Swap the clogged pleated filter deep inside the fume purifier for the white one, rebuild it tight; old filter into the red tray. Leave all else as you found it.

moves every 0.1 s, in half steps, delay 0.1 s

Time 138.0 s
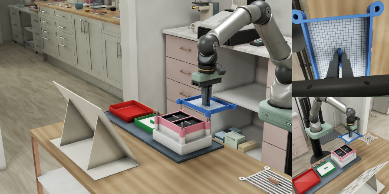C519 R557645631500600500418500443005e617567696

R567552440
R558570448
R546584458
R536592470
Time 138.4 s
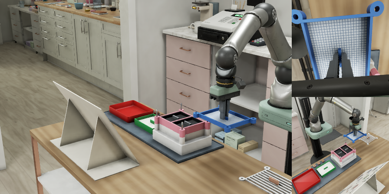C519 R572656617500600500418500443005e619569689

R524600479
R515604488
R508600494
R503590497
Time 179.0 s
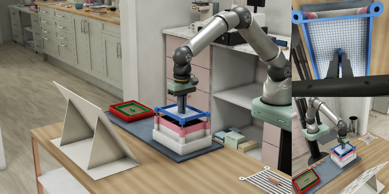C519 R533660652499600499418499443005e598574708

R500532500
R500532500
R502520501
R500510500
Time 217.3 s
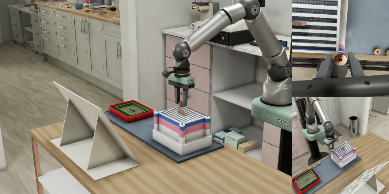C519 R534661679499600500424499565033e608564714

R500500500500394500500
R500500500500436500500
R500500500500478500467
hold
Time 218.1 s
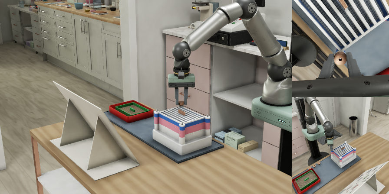C519 R534661679500600500400500499025e606564719

R500500500500584500500
R500500500500602500500
R500500500500604500500
R500500500502604501500e515502469
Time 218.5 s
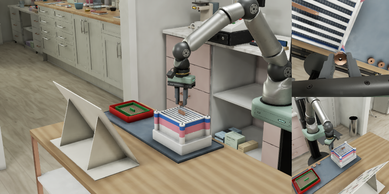C519 R534661679500600500418500557024e607564716

R500500500502604501500
R500500500500604500500
R500500500500604500500
R500500500502604501500
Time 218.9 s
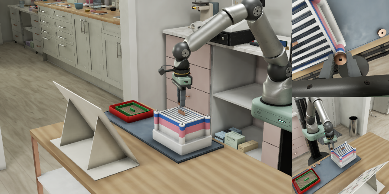C519 R534661679500600500484500599024e610565710

R500500500502604501500
R500500500500604500500
R500500500502604501500
R500500500502604501500
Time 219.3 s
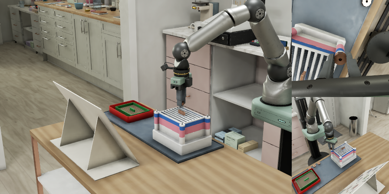C519 R534661679500600500559500581024e612565705

R500500500500600500500
R500500500500578500500
R500500500500552500500
R500500500500536500500
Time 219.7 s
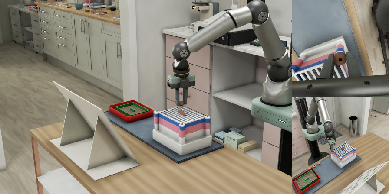C519 R534661679500600500596500529024e614567700

R500500500500526500500
R500500500500514500500
R500500500500506500500
hold
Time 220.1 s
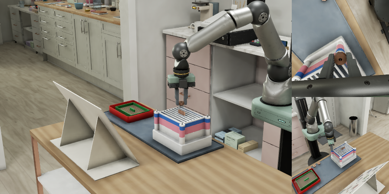C519 R534661679500600500599500514024e615567699

hold
R500500500500502500514
hold
hold
hold
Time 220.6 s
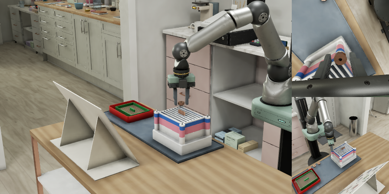C519 R534661679500600500599500513038e615567699

R499488502500496500500
R499466502500488500500
R497456509500474500500
R490464524500458500500
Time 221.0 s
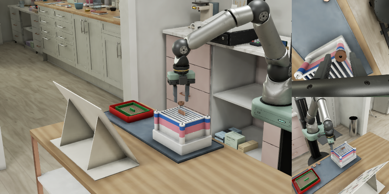C519 R534657679500600500598500520038e615566700

R480486546500436500500
R474516565501416498500
R468540576501402498500
R468554576500394500500
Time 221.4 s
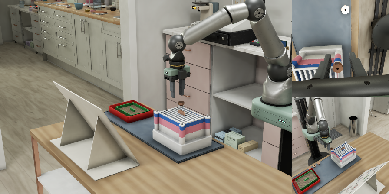C519 R529656690501600501574499567038e613565707

R471564573500392500500
R473572567500392500500
R476578559500392500500
R481580551500394500500
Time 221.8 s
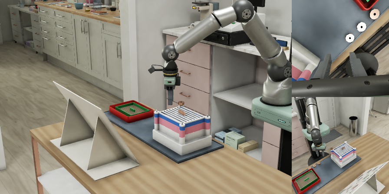C519 R523671706500600501502499600038e602568716

R486572535499410502500
R494556519499432502500
R497536508500458500500
hold
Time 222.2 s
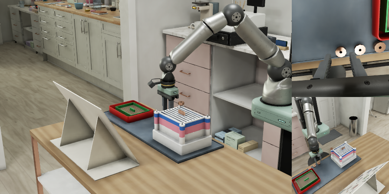C519 R521685712499600500444499583038e593573723

R500502500500496500500
hold
hold
R500516500
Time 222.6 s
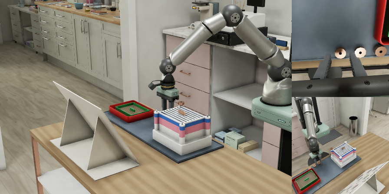C519 R520686713499600500441500580038e592573724

R500532500
R500534500
R500524500
R500514500
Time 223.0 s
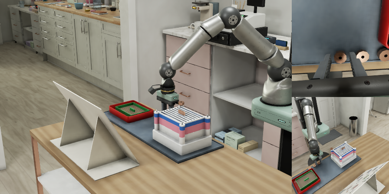C519 R520692713499600500441499581038e590576723

hold
hold
R500500500500500500462
hold
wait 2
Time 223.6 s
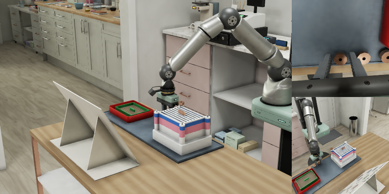C519 R521693713500600500441500581038e589577723

hold
hold
R500496500500498500500
R500474500500484500500
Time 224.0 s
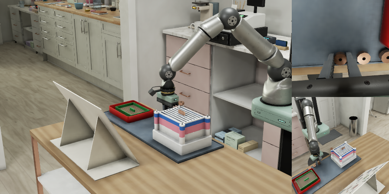C519 R521693713500600500441500580024e589577723

R499448497500468500500
R501424490500446500500
R503408480500430500500
R505404468500422500500
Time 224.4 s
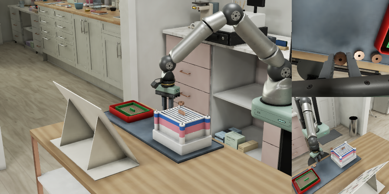C519 R521680711499600500418499558024e593572726

R506408456500420500500
R507418441500420500500
R509428429501422498500
R509440417501422498500
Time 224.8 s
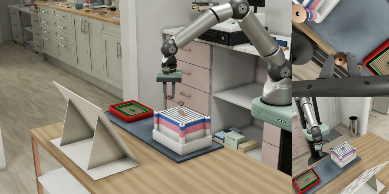C519 R522661700499600500400499501024e600566729

R511450411498420499500
R513462405498420499500e496508473
R512472401500422500500
R513482399500422500500
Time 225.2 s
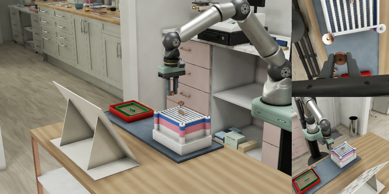C519 R525650680500600500417500444024e600567725

R513488399498420499500
R513494399497420501500
R514500397499420502500
R514504397500422500500
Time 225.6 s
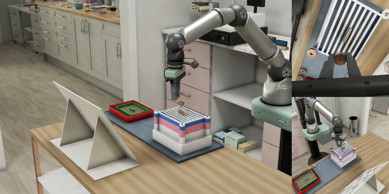C519 R528648658500600499465499406024e596572717

R514508397500422500500
R513512399498422499500
R514516403498424499500
R509516423500440500500
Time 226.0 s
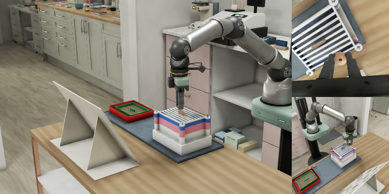C519 R531650635501600500524499403024e590584704

R508510446499458502500
R503506472497478501500
R501502492500492500500
hold
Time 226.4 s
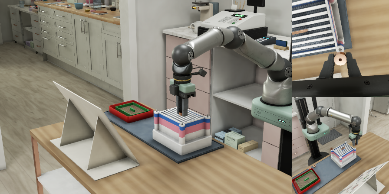C519 R532652625501600500549499413024e589593695

hold
R499516502
R499530502
R499532502
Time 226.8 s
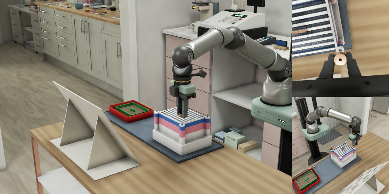C519 R532654625501600500549500413024e589593695

R500528500
R500524500
R500520500
hold
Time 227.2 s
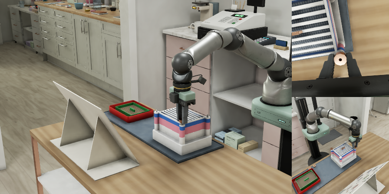C519 R532660625501600500549500413024e588594695

R500504500498508499500
R500504500500548500500
R500504500500592500500
R500504500500612500500
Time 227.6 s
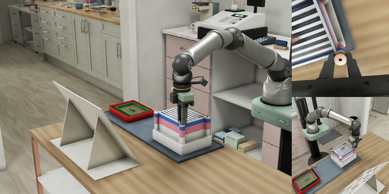C519 R532660625501600500527500404024e588594695

R500504500500616500500
R500504500500616500500
R500504500500616500500
R500504500500618500500
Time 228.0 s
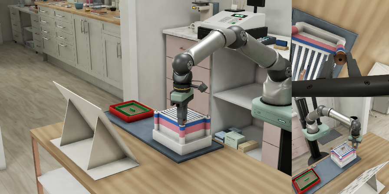C519 R532660625500600499444499417024e591592693

R498504499500618500500
R498504499500616500500
R498504499500616500500
R498504499500616500500
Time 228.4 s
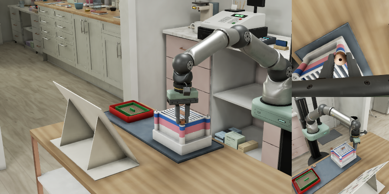C519 R532660625500600499400500491024e594591690

R498504499500616500500
R498504499500616500500
R498504499500618500500
R498504499500618500500
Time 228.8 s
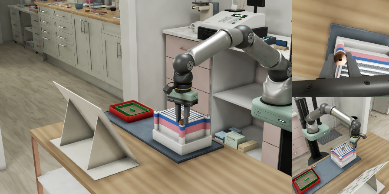C519 R532661625499600500429500570024e597590687

R498504499500616500500
R498504499500616500500
R498504499500616500500
R498504499500616500500
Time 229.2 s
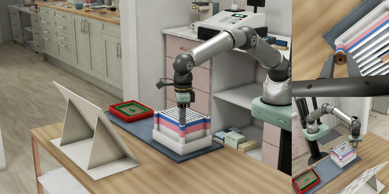C519 R532661625499600500509500600024e600591684

R500504500500618500500
R500504500500616500500
R499504502500616500500
R499504502500616500500
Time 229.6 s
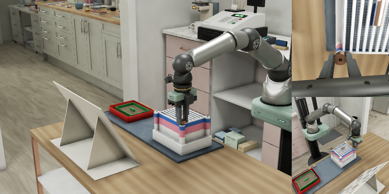C519 R532661625500600501582500557024e602592681

R500502500500618500500
R500500500500618500500
R500496500500608500500
R500496500500566500500
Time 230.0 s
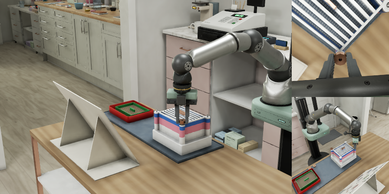C519 R532661625501600500596499474024e605593678

R500496500500524500500
hold
hold
R500498500500452500510
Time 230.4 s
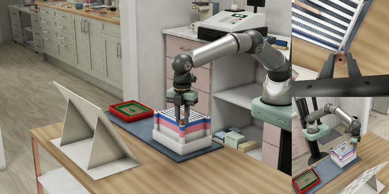C519 R532661625501600500589499455024e605594677

R500500500500404500509
R500500500500388500500
R500502500500388500500
R499500502500388500500
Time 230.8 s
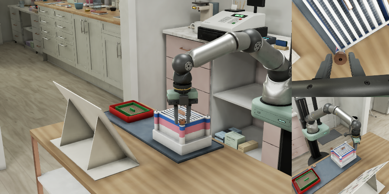C519 R532661625500600501598500521034e604593679

R499500502501388498500
R500500500501388498500
R500502500500386500500
R500500500500386500500
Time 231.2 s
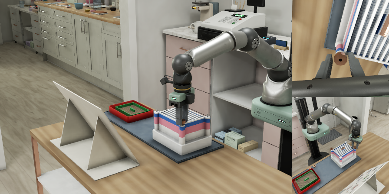C519 R532661625500600501548499588033e601592682

R500500500500388500500
R500500500500388500500
R502500501500388500500
R500500500500388500500
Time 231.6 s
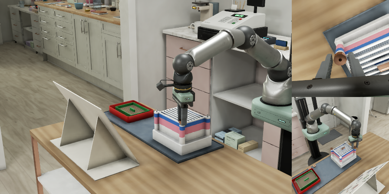C519 R532661625499600500465499594033e599591685

R498500499500388500500
R500500500501388498500
R500500500501388498500
R501500498500388500500
